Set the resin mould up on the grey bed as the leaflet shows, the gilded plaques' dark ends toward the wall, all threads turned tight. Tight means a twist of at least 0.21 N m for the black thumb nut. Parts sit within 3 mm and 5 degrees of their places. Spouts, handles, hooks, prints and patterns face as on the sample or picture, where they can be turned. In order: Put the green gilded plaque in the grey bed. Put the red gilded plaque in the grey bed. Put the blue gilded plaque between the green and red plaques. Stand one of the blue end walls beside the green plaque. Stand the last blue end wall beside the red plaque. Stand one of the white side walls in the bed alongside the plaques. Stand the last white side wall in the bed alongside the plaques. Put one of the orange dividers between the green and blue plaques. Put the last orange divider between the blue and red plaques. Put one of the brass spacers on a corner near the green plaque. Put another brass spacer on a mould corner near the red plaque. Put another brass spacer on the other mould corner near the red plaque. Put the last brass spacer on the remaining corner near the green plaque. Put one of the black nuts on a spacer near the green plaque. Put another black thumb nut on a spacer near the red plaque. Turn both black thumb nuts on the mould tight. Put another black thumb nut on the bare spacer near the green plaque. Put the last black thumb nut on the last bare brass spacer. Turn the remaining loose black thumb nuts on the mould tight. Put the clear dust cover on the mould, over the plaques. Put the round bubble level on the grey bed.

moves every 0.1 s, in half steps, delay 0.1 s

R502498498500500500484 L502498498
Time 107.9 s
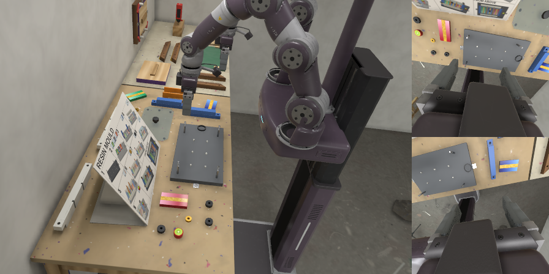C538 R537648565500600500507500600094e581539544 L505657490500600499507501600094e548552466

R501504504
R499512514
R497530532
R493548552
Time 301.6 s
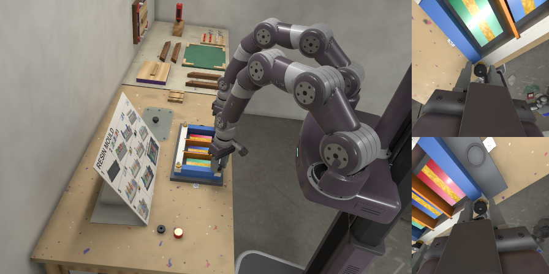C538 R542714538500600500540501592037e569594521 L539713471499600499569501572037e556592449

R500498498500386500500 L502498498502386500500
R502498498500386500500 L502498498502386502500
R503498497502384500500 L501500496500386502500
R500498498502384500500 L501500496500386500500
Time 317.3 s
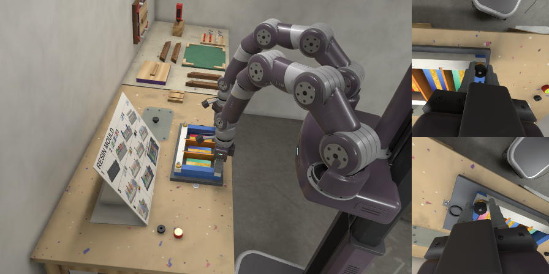C538 R542715539500600499554500416027e569594521 L539714472500600499480499402025e556593449

hold
R503498497500504500500 L502498498500506500500
R503498497500528500500 L500498498500530500500
R503498497500554500500 L500498498500556500500
R500498498500546500500 L500498498500546500500
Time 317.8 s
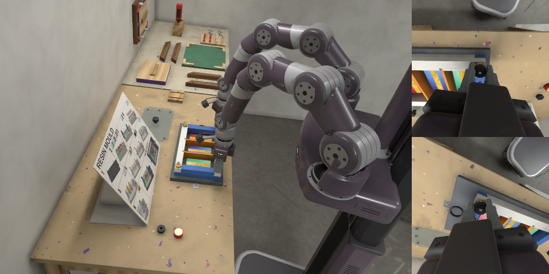C538 R542715539500600499548500412026e569594521 L539714472500600499472499404025e556593449

R500498498500522500500
L502498498500508500500
hold
R500498498500502500513 L502498498500506500514
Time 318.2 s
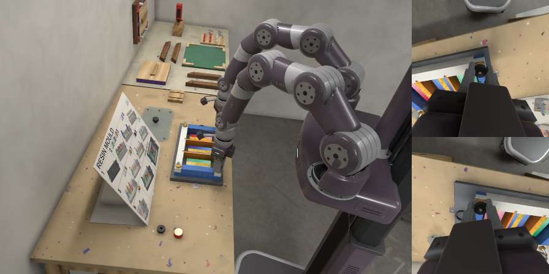C538 R542715539500600499530499405027e569594521 L539714472500600499455499411025e556593449

hold
hold
L501500496
R503496497 L501498496
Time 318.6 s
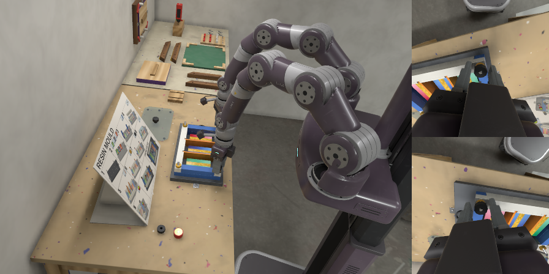C538 R542715539500600499529499404040e569594521 L539713472500600499453499412039e556593449

R503486497 L501488496
R500472498 L501478496500498500500
R497460497502484500500 L501472494500488500500
R491452494502464500500 L500470490500474500500
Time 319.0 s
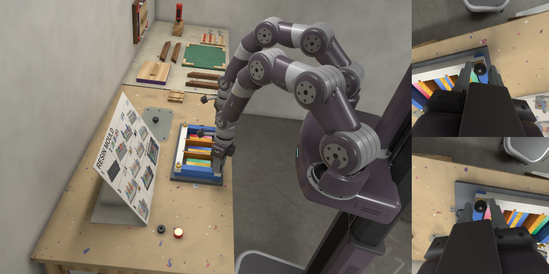C538 R542712539500600499529499404040e570592521 L539711471500600499454499411039e556591449

R478438489500444500500 L496470471500458500500
R464424486500428498510 L490470451500442502500
R456414484500420498500 L486476432500430502500
R454414484500420500500 L484484415500426500500
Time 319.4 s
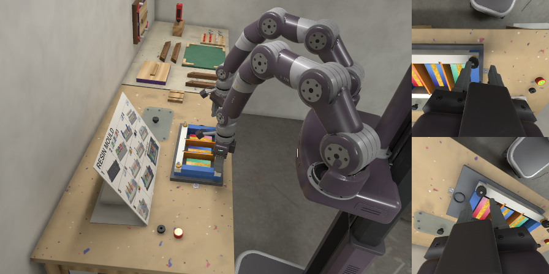C538 R537699537500600500564500423050e570582517 L538705466500600499482499402039e555584445

R456420486500426500500 L481490406500424500500
R462432488500436498500 L480496402500424500510
R473452490498454498500 L480504402500424500500
R483470494498472500500 L480512402500424502500
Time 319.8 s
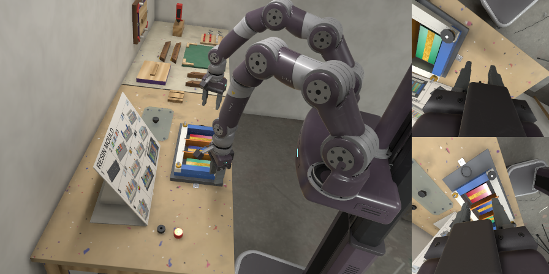C538 R528682534500600500595500469050e571573512 L534703447500600500538500408041e549579434

R495484497500486500500 L479516406500424502500
R500494498 L481520406500424500500
L481522406498424500500
L481524406498422500500
